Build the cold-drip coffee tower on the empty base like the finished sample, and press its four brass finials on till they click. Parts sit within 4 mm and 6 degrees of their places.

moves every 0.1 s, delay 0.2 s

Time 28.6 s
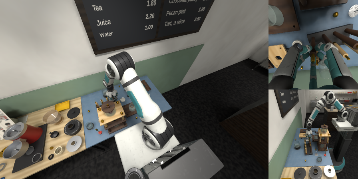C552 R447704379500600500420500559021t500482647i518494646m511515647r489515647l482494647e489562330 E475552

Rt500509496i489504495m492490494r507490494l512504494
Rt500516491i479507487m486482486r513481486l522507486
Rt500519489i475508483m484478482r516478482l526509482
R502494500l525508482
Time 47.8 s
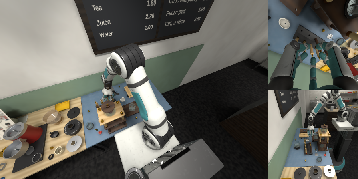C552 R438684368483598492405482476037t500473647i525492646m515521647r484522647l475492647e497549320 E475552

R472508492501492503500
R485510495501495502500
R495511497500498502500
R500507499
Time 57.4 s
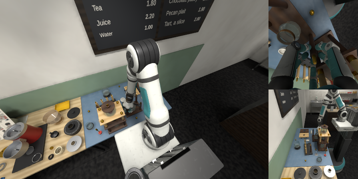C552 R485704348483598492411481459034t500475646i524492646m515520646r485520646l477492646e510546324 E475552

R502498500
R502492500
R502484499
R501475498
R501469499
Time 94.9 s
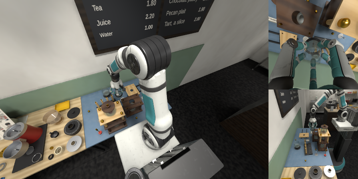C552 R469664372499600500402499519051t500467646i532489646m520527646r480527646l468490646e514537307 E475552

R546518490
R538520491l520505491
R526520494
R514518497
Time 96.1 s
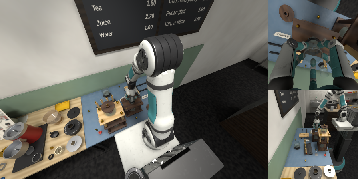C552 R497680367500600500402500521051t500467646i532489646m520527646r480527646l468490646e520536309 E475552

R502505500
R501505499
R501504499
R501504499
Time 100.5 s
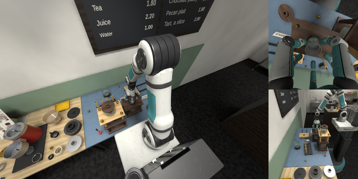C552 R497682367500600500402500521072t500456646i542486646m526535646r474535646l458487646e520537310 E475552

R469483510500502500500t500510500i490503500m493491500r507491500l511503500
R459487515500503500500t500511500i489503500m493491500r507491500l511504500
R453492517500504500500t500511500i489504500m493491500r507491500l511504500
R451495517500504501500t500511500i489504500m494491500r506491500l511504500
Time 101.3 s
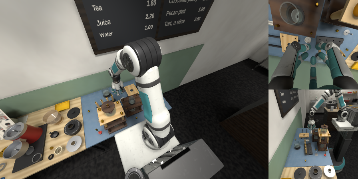C552 R464672378500600500405500530032t500476646i523493646m514519646r486519646l478493646e509541314 E475552

R453505496500505500500t500509495i487504494m492489494r508489494l513504494
R453506490500505501500t500502501i499500501m499499501r501499501l501500501
R454508485500505501500t500502499i498501499m499498499r502498499l502501499
R455510479500505501500t500506497i493502496m495494496r505494496l507502496
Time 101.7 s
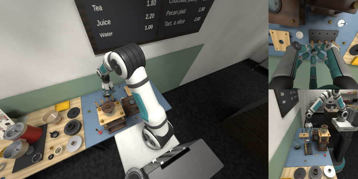C552 R443674378501600500407501537020t500480644i517494643m510514643r490514643l483495643e498548318 E475552

R456511475500505501500t500499501i501500501m500501501r500501501l499500501
R458513472500505501500t500496503i504499503m503504503r497504503l495499503
R460514470500505501500
R463516468500505501500
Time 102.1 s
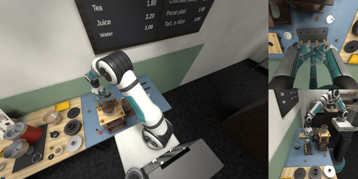C552 R422679368501600500410501544016t500482644i515495643m509513643r491512643l485495643e487554318 E475552

R466517466500505501500i502499501
R471519466500504500500
R477521467500504500500
R488523471500504501500
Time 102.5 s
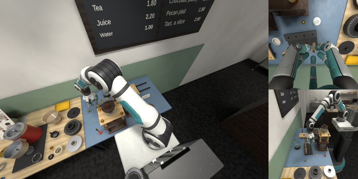C552 R408686356500600500413500550027t500478647i520494646m513517646r488517646l479494646e477560314 E475552

R499523474500503501500
R510524477500502501500
R518526480500503501500
R522531481500503500500
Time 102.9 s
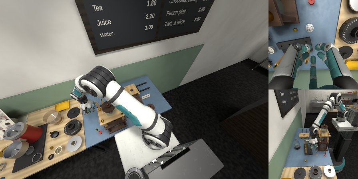C552 R402697342501600500417500555027t500478647i521493647m513517646r488517646l479494646e470565310 E475552

R521534483500502500500
R514529489500502500500
R508521495
R504511498
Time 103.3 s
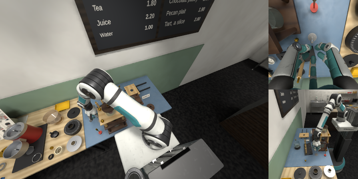C552 R410711335500600500419500558027t500478647i521493647m513517646r488517646l479494646e467567309 E475552

hold
hold
hold
hold
hold
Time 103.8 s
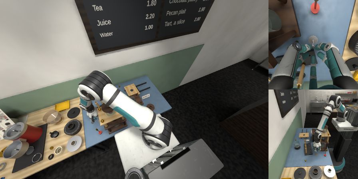C552 R411716334500600500419500559027t500478647i521493647m513517646r488517646l479494646e465570309 E475552

R501506500
R502513500
R502518500
R501518500
R501516500
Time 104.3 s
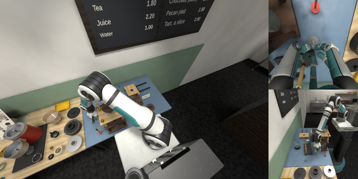C552 R411718334501600500419500559027t500478647i521493647m513517646r488517646l479494646e464572310 E475552

R502513499
R502507499
hold
hold
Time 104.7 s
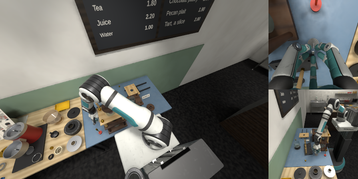C552 R411726334501600500419500559027t500478647i521493647m513517646r488517646l479494646e462578311 E475552

hold
Rt500504500i496501500m498498500r502497500l503500500
Rt500506500i495502500m497496500r503496500l504501500
Rt500506500i495502500l505501500
Rt500506500i495502500m497496500r503496500l505501500
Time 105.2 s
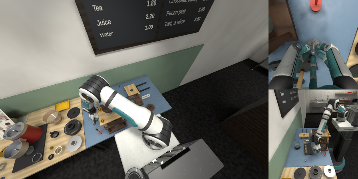C552 R411727334500600500419500559025t500479647i519493647m512517647r488516647l480494647e461578311 E475552

Rt500506500i495502500m497496500r503496500l505501500
Rt500506500i494502500m497496500r503496500l505502500
Rt500506500i494502500m497496500r503496500l505502500
Rt500501499i494502499m497496500r501499500l505502500
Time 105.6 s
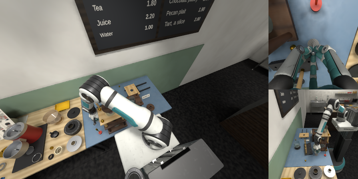C552 R411727334500600500419500559012t500487647i514496647m509512647r492512647l485495647e461578311 E475552

Rt500501499i498501499m500499500l506502500
Rt500506497i494502496m497496497r503495497l504501497
Rt500511495i488504493m494491493r507490493l510503493
Rt500514493i482505489m490486490r511485490l515505489
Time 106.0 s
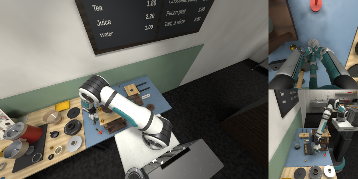C552 R411727334500600500419500559010t500488648i511496648m508511648r492511648l488496648e461578311 E475552

R501495500t500514492i481506488m489485488r512484488l517505488
R501487501l517505489
R499476505
R495466511l516505490
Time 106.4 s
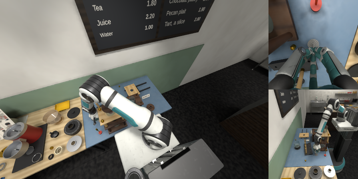C552 R411726334501600500419500559007t500490647i510497647m507510647r493510647l489497646e462578311 E475552

R492459518
R490456523
R491456525
R495457526
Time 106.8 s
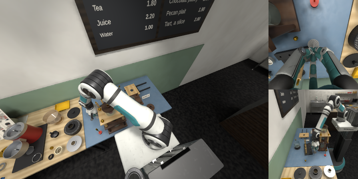C552 R408711340500600500419500559007t500490647i510497647m507510646r493510647l489497646e466570311 E475552

R502457527
R510458527
R519460527
R527463527
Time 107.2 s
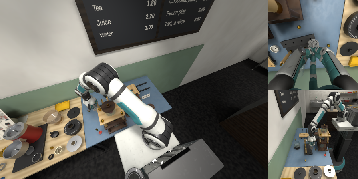C552 R407692352500600500419500559007t500490647i510497647m507510646r493510647l489497646e473564313 E475552

R533467525
R538471521
R542474517500500500500
R546477514
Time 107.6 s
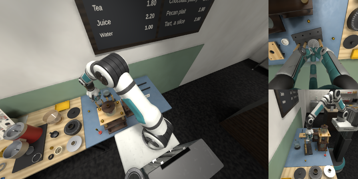C552 R418677363500600500419500559007t500490647i510497647m507510646r493510647l489497646e483555314 E475552

R549480510
R551483507i483505489m490486489l516506489
R552485503
R552487501
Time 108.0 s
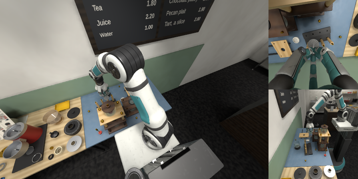C552 R438668369500600500419500559007t500490647i510497647m507510646r493510647l489497646e496546313 E475552

R553489499
R554491497
R554493496
R553494496
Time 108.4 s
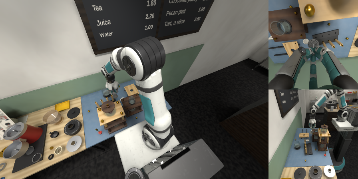C552 R460663370499600500419499559007t500490647i510497647m507510646r493510647l489497646e509538307 E475552

R553496496
R553498496
R547502496
R536506497
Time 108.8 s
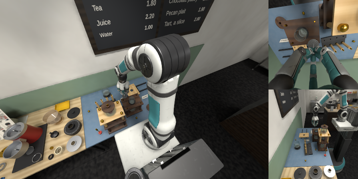C552 R483662368499600500419499559007t500490647i510497647m507510646r493510647l489497646e520534300 E475552

R524510498
R512513499
R505511500
R502505499
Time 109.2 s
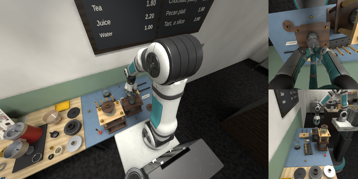C552 R497665367500600500419500559007t500490647i510497647m507510646r493510647l489497646e525533298 E475552

hold
hold
hold
R500500499
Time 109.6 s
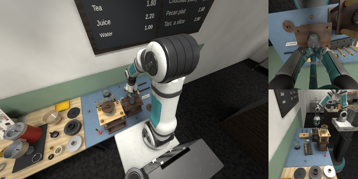C552 R497667367500600500419500559007t500490647i510497647m507510646r493510647l489497646e524533299 E475552

R500501498
R500502498
R500504499
R501505499
